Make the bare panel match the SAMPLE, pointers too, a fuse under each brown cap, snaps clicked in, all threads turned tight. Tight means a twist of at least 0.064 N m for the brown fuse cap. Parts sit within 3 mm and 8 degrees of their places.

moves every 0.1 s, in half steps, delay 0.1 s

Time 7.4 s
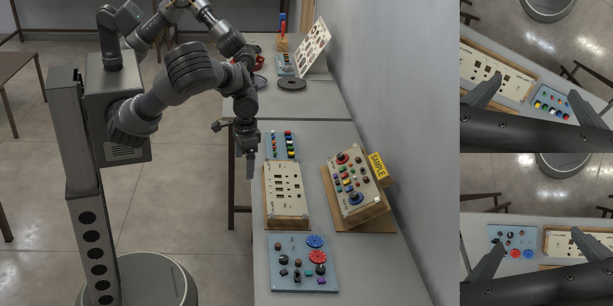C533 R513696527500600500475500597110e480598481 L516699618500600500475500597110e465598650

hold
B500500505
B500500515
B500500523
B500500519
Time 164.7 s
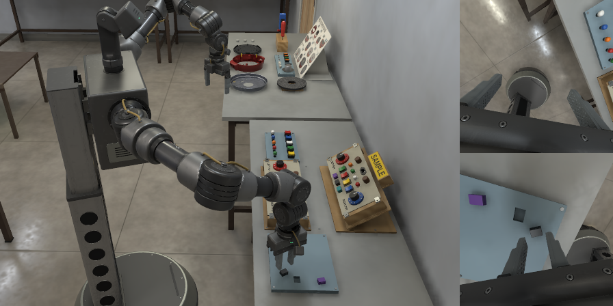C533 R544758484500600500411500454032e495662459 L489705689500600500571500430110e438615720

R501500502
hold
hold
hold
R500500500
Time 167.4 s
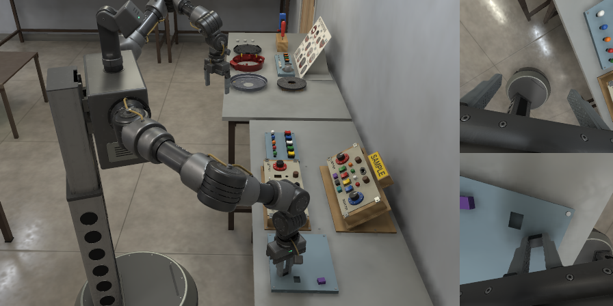C533 R544765484500600500411500454021e497664460 L489706689500600500571500430110e439615720

R498436511500498500500
R498432530500492500500
R497440550498484501500
R498460580498476501500
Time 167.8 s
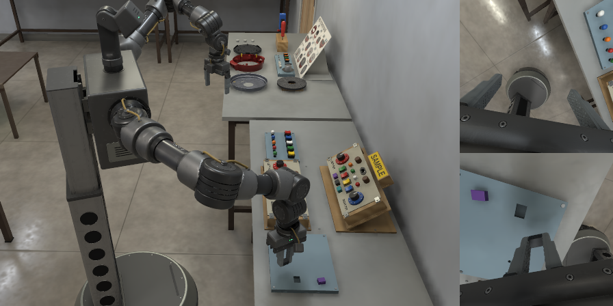C533 R543755486500600500412501452021e495660459 L488705689500600500571500430110e439615720

R498478603500468500500e543480546
R496494621501462502500e552480560
R496498634500460500500
R494500641500458500500
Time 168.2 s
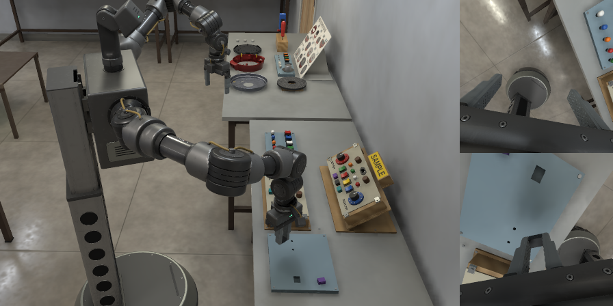C533 R543749505500600500424500435021e502656467 L489705689500600500571500430110e439615720

R495498643500458500500
R493500641503456501500
R492500639501456502500
R494498641502456499500e547492617
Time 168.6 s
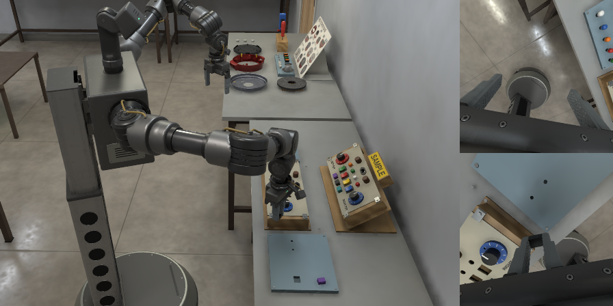C533 R542749533500600499445500416021e515655485 L488705689500600500571500430110e438615720

R494500641500458500500e541490623
R494500641502458499500
R494500634500460500500
R497498618500464500500
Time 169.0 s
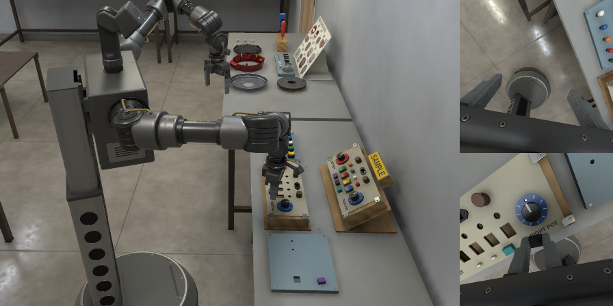C533 R541749560500600500472500404021e523653509 L488706689500600500571500430110e439615720

R496502599500470500500
R498510575502476499500
R497518550502484499500
R499522526502492499500
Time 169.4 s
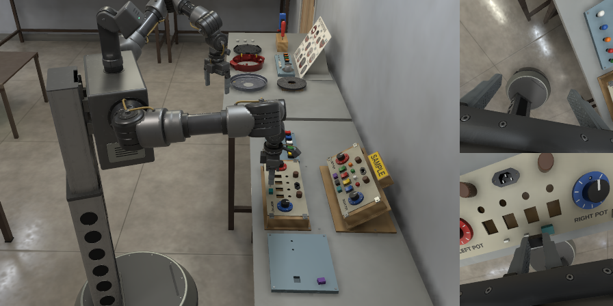C533 R540750581500600499494499400021e525654528 L488706689500600500571500430110e438615720

R499522509
R500514500
hold
hold
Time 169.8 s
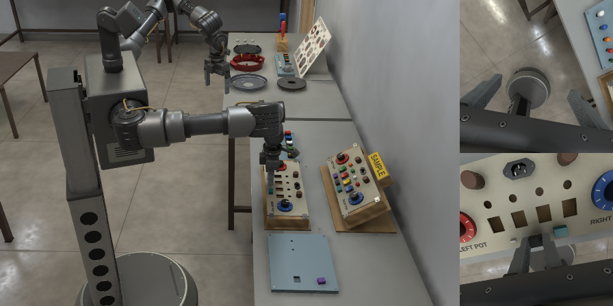C533 R540754585500600500498500400021e526657532 L489706689500600500571500430110e438615720

hold
R500502500
R500504500
R500508500
R500508500
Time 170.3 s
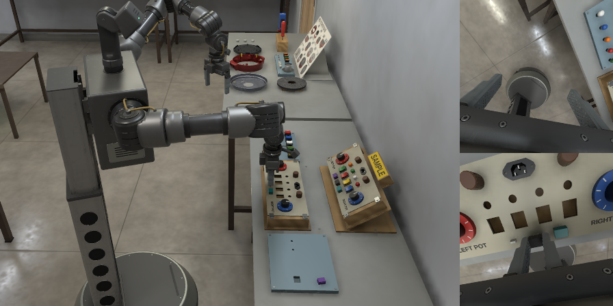C533 R540754585500600500498500400021e526658532 L488706689500600500571500430110e438615720

R500510500
R500508500
R497508499
R499508498
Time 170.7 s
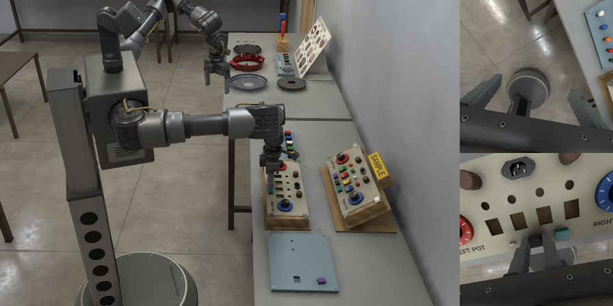C533 R540756585500600500498500400021e526659532 L488706689500600500571500430110e438615720

R500508500
hold
hold
R500508500 Le503494503
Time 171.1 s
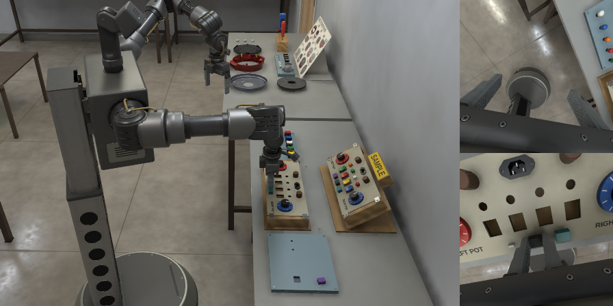C533 R540757585500600500498500400021e526660532 L488705689500600500571500430110e438615720

R499516498
R499524498
R499528498
R500528500
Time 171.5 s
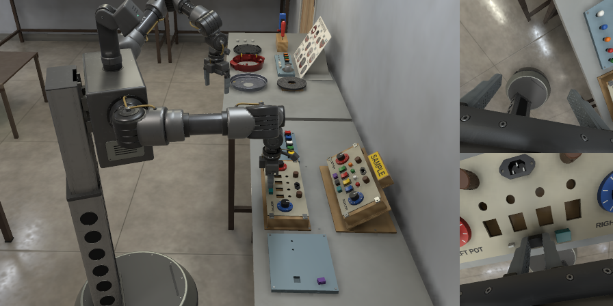C533 R540757585500600500498500400021e526660532 L488705689500600500571500430110e439614720

R500530500
R500524500
R500518500
R500508500
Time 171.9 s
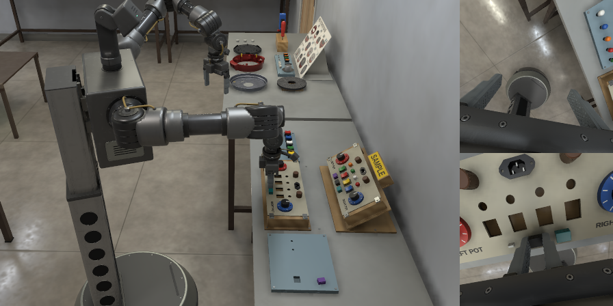C533 R540757585500600500498500400021e526660533 L488705689500600500571500430110e439614720

R500500500
R500496500
hold
hold
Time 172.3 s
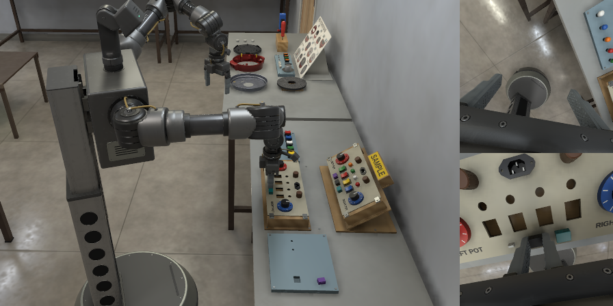C533 R540757585500600500498500400021e526660532 L489706689500600500571500430110e439614720

R498498501
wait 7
R500500500500500500510
R500500500500500500508
hold
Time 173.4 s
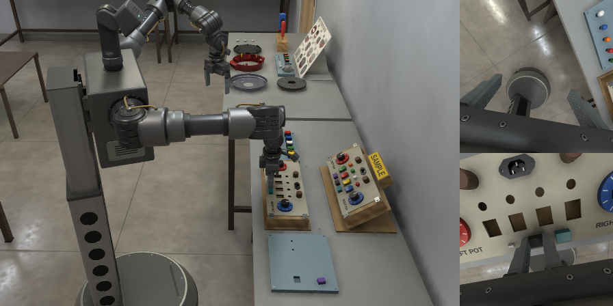C533 R540757585500600500498500400021e526660532 L489705689500600500571500430110e439614720

hold
R499500498
R499492498
R500480500
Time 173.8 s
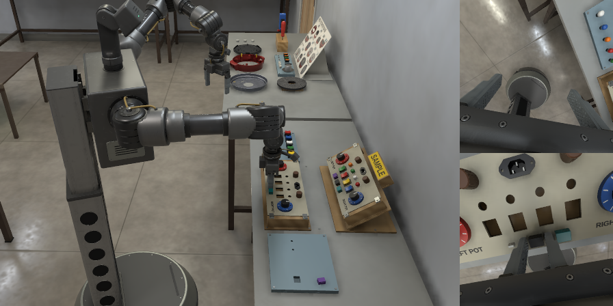C533 R540757585500600500498500400029e526660532 L489706689500600500571500430110e439614720

R501468497
R503462490500504500500
R507466474500510500500
R514482450500518500503
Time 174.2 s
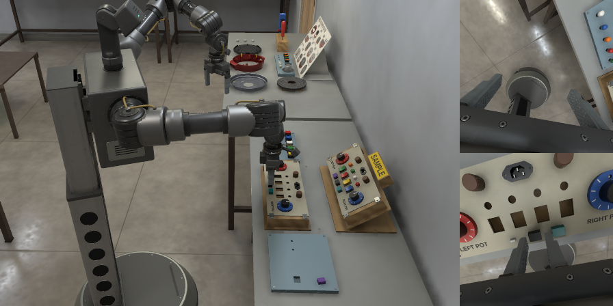C533 R541751584500600500496500400029e526656531 L488706689500600500571500430110e439614720

R523494423500528500500
R529500400500536500500
R533500381500542500500
R536500372500546500500e482500400
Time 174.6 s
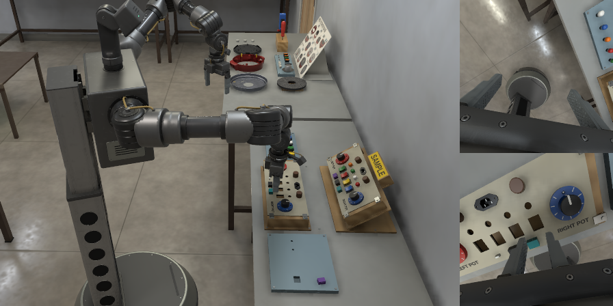C533 R545750568500600500476500403032e525655518 L489706689500600500571500430110e439614720

R538500367500550500500e477496402
R540498366500550500500
R537500365500550500500
R539498364500550500500
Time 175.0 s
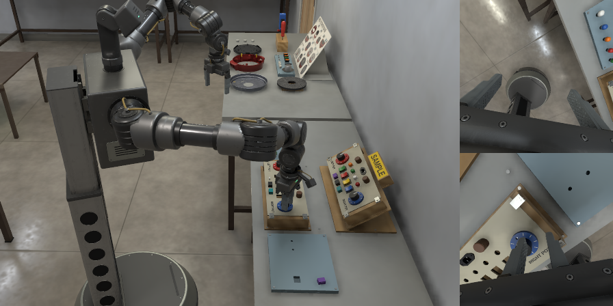C533 R553750541500600500445500416032e521655498 L488706689500600500571500430110e439615720

R539500364500550500500
R540500366498548501500
R537500365498550501500
R538500367500550500500e479500461
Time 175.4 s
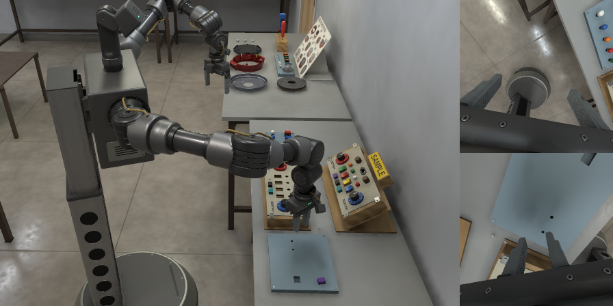C533 R560750514500600500420500440032e514657484 L488705689500600500571500430110e439615720

R538500367499548498500e483504472
R538500373499546498500e491510488
R531506388498542501500e503518501
R527512407498534501500e510518511
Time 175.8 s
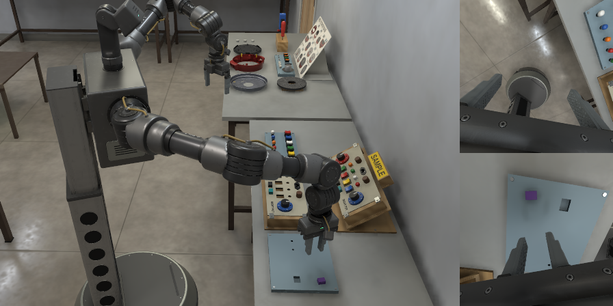C533 R567750488500600501405500469032e511658478 L488706689500600500571500430110e439614720

R520526433497524499500
R514538457499516498500
R507538478
R504532492
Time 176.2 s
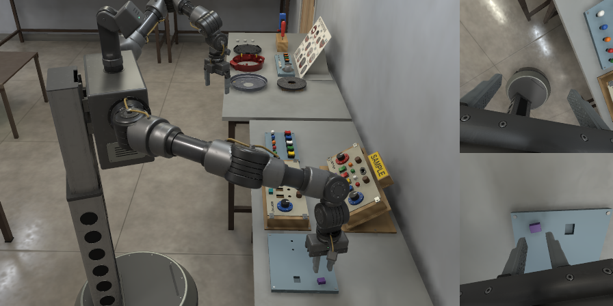C533 R571755476500600500401500484032e513663480 L488705689500600500571500430110e438615720

R502520499
hold
hold
hold
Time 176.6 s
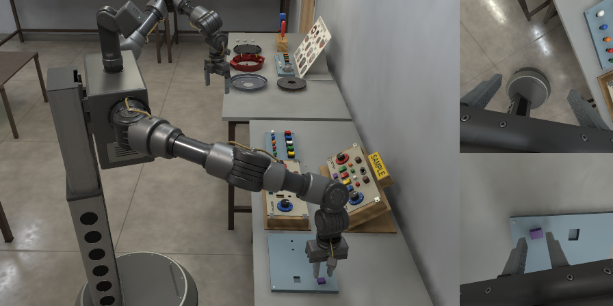C533 R571759476500600500401500484032e513667482 L489706689500600500571500430110e439615720

hold
R500502500500502500500
R500508500
R498516501
R498522501
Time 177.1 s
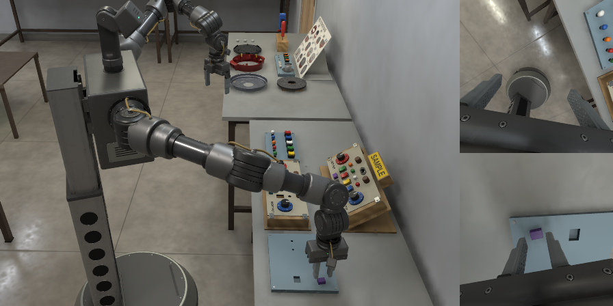C533 R571760476500600500401500485032e513667482 L488706689500600500571500430110e439615720

R500524500
R500524500
R500520500
R500512500
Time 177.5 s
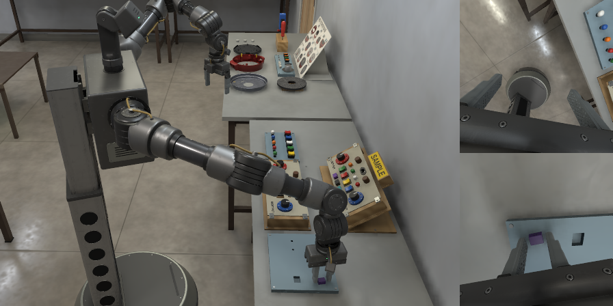C533 R571765476500600500401500485032e514670483 L489705689500600500571500430110e439615720

R500504500
hold
R498500501500500500468
R500500500
hold
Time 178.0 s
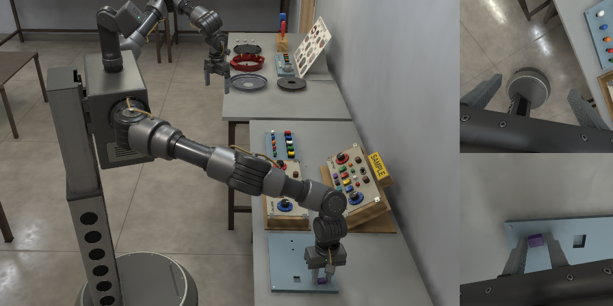C533 R571766476500600500401500485032e514671483 L488705689500600500571500430110e439615720

hold
hold
hold
R498488501
R498474501
